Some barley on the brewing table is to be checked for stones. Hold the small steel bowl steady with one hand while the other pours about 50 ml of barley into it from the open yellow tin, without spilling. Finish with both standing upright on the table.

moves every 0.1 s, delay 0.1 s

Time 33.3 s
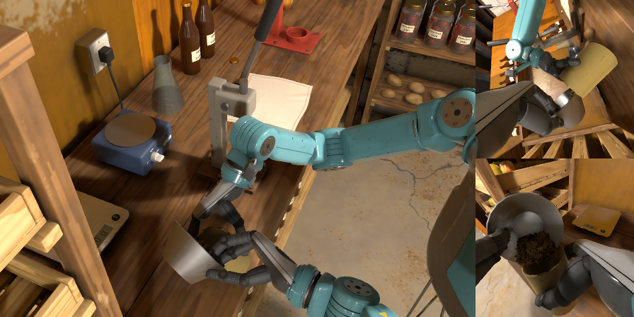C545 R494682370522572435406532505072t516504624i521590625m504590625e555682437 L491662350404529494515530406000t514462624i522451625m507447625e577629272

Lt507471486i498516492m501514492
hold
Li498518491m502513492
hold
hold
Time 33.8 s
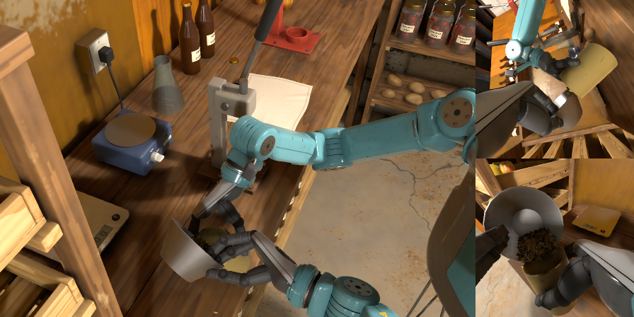C545 R494682370522572434406532505071t516504624i521590625m504590625e555682437 L491662350404529494515530406000t513462623i520450625m505448625e577629272

hold
hold
hold
hold
L498500498504500496500t508470486i498517492
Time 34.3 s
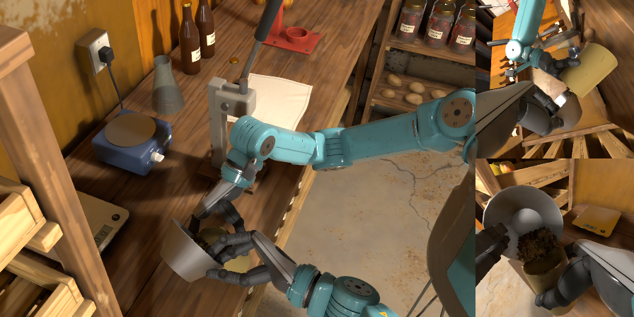C545 R494682370522572434406532505071t516504624i521590625m504590625e555682437 L491662350404529494515530406000t513462624i522451625m503448625e577629272

L497500497507500493500
L495500495509500490500
L495500495511500488500
L494499495512500487500i500518491m502512493
L494500494512500487500
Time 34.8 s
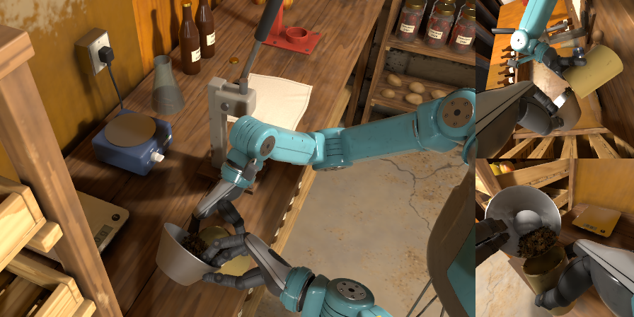C545 R494682370522572434406532505071t516504624i521590625m504590625e555682437 L489662349409542498520539410000t513462624i519450625m503448625e578629271

L494500494512500487500
R500500501 L494500493512500487500m498514491
R496499508502500502500 L495501489512501487500
R491498516505499505500 L496504485511501487500
R489497520508497508500 L497507483511502487500
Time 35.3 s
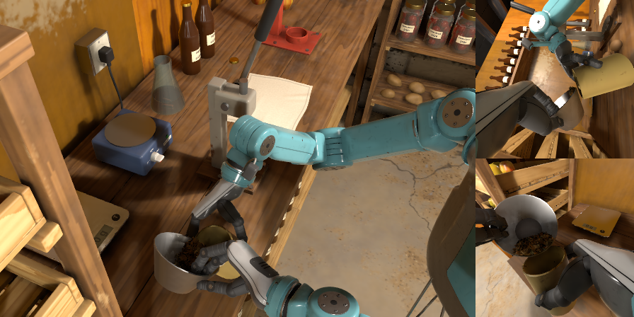C545 R493682372521573435405532505071t516504624i521590625m504590625e555681438 L487664346422562510530551419000t513462623i520451625m505448625e578629269

R489496520509496510500 L497510485511502487500t509470485m501512493
R489495517510496511500 L497514489511502487500
R490493515511496512500 L498516494511501487500
R491492513512496513500 L499518498510501488500
R492492511512496513500t501537495 L499518501509501490500
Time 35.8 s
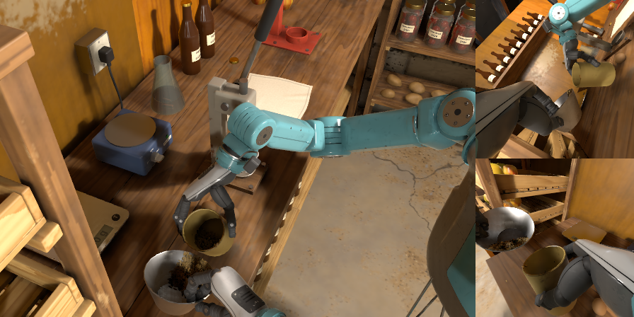C545 R487681382511586449401514503071t516504624i521590625m504590625e554677443 L486670340439575525541557429000t514462623i520450625m504448624e579630267

R492492510512495513500 L499518505508501491500
R491492510512495512500 L499518508507501492500
R489492510512496512500 L500517513506501493500
R488493510511496512500 L501517517505501494500
R488493509511496512500 L502516520504500495500
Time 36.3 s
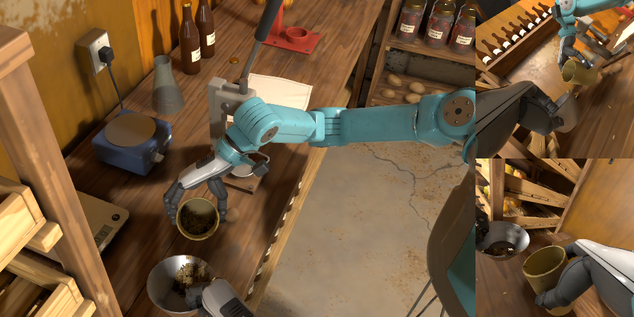C545 R481677388493595470400492495072t515504624i521590625m504590625e554673447 L486680343453580537550559436000t514462623i520449625m504448624e577636272

R488494509510496511500 L502515522503500497500
R489495508509496510500 L501512521502500498500
R489497507508497509500 L502510521502500498500
R491497507506498507500 L502508518
R493498505505498505500 L502507515
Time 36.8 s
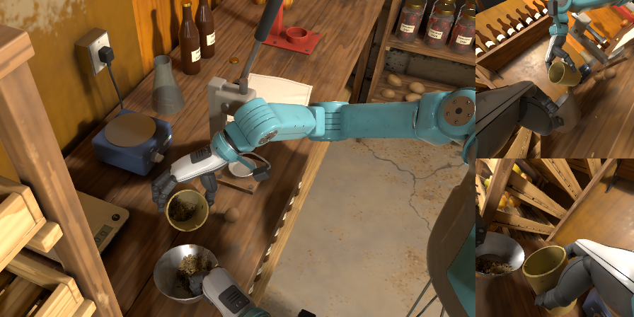C545 R475675393477596486404475486072t515504624i521590625m504590625e554670449 L487687354458581541553558439000t514461623i520449625m504448624e575642281

R496498503503499503500 L501503508501500500500
L500501503
hold
R500500500
hold
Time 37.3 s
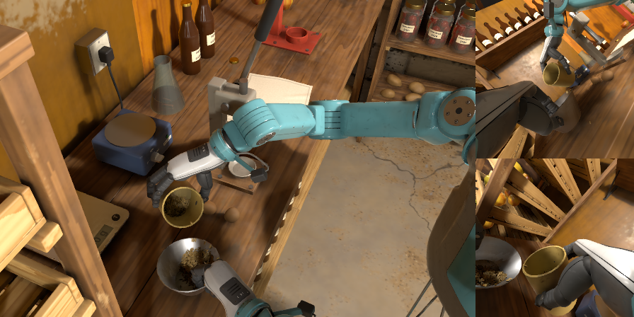C545 R472674395472596490406471483072t515504624i521590625m504590625e554670450 L487689358459581542554559439000t514461623i520449625m504448624e575644284

hold
hold
Lt509471486i499520491m501511494
R500499499 L500500503
R498497497498501500500 L501502511501500501500
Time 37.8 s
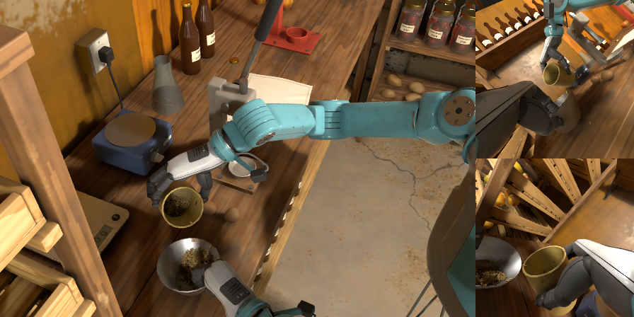C545 R472674395472596490406471483072t515504624i521590625m504590625e554670450 L487689358459581542554559439000t514461623i520449626m503448624e575644284

R496495495496503500500 L501504520
R494494494494504500500 L501505526502500502500i498520490m503508496
R494493494494504501500 L501506528502501503500
R495494495495503501500 L502507525502500502500m502509495
R496495496496503500500 L501507519t506471486m500512493
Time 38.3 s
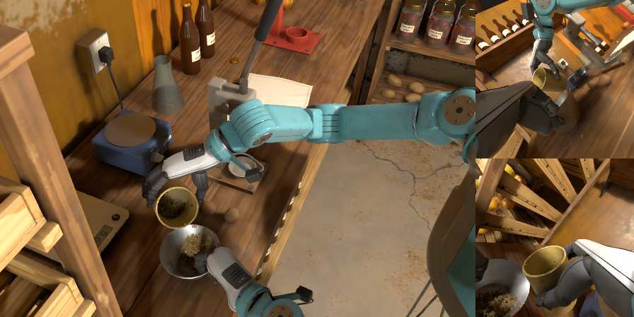C545 R470672392472595484405470490072t515504624i521590625m504590625e552671447 L488691368457579544552561440000t516462624i521449626m505449625e575649291

R497496497497502500500 L500508513501500501500
R498497497498501500500 L500507508
hold
hold
hold
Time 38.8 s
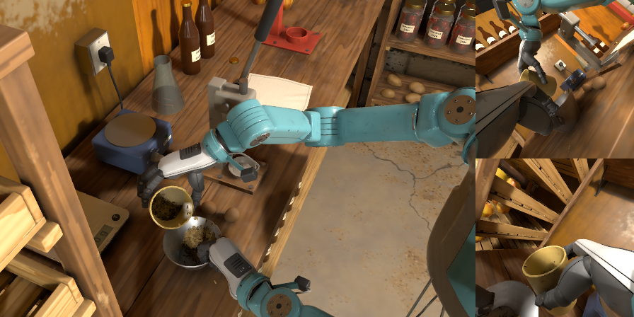C545 R469670390471594481405469494072t515504624i521590625m504590625e551671445 L488695375456578545551563441000t516462624i521449626m505449624e575653298

hold
hold
R498498498498502500500 Lt505474488i498518491m500510494
R496496495495503500500t503538494 Lt502487496i499508497m500504498
R493494492493504500500 Lt500501500i500499500m501500500
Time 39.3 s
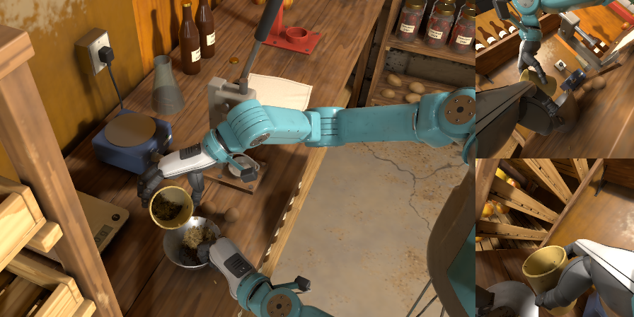C545 R468670390471594480405469495072t515504624i521590625m504590625e551671444 L488695375456578545551563441000t516462624i521449626m504449624e575653297

R491494490491505500500 Lm501499500
R490498485488505499500 L500499500t501501500i500499500m500499500
R489502481485505498500 Lt501502500i500498500m500498500
R487505478484505497500 L500498499t501504500i500497500m500497500
R487507477483505497500 L501497499t500510500i500487499m500490500
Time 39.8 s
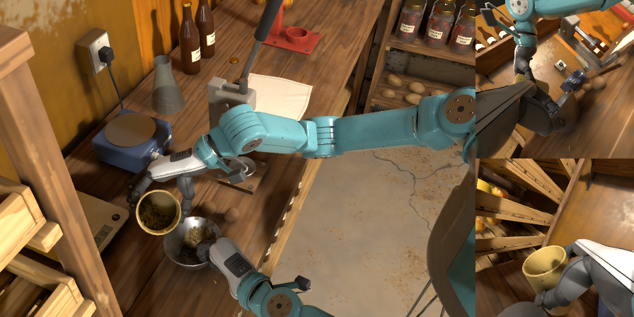C545 R464669383470589465405471508071t516504624i521590625m504590625e549674437 L488694375456578545551563441003t516465624i521447626m504447625e575653297

R487508476482505497500 L502492498t499514500i500485499m500484500
R487509476482505497500 L504486496t499517501i500483500
R487508475482505497500 L508479491t499518500i500481500m500485500
R487508475482505497500 L512475486t500518500i500481500m500483500
R488508476483505498500 L519475479i500485500m500483500
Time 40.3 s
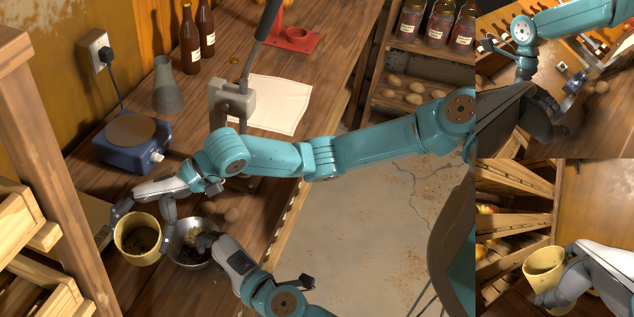C545 R456672370471576441405482524071t516504624i521590625m504590625e548679425 L490689373456578545551563441040t515483625i521427626m505429625e575649291

R489508478484504498500 L526479473t500506500
R491512481485504498500 L529482470
R493518485487504498500 L528485471
R495525492491503498500 L524488474
R498528497494502499500t501538494 L521489477
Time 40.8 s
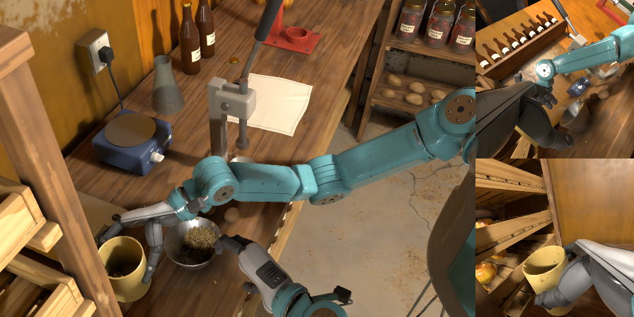C545 R451678359469558425406495535072t516504624i521590625m504590625e549683415 L502678359456578545551563441067t515495624i521412626m505413625e579642268

R500526499495501500500 L518490481e511487477
R501522500496501500500 L515493484
R500518501 L509497491
R500514501499501499500 L503499497
R500508500
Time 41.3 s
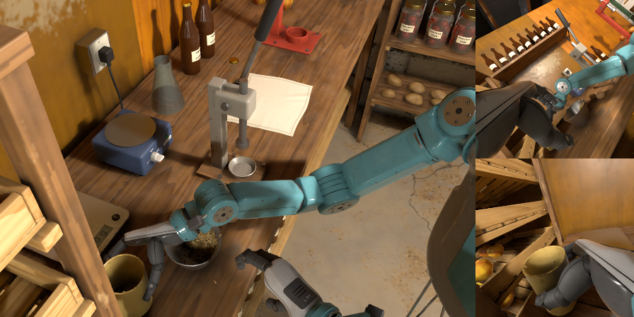C545 R450690358468552421407499537071t515504624i521590625m504590625e553688413 L510674350456578545551563441067t515495624i521412626m505412625e584638256

R500502500499500500500
hold
hold
hold
hold
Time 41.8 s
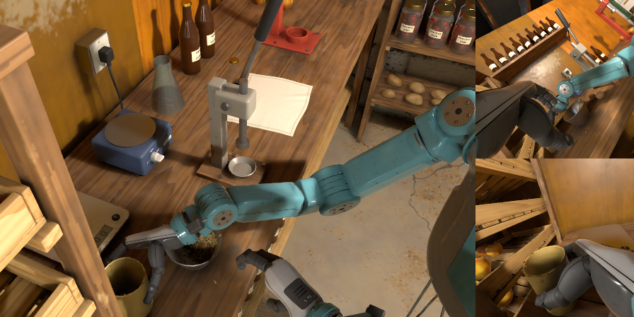C545 R450692358468551420407500537072t515504624i521590625m504590625e554688413 L510674350456578545551563441067t515495624i521412626m505412625e584638256

hold
hold
hold
hold
Rt503538495
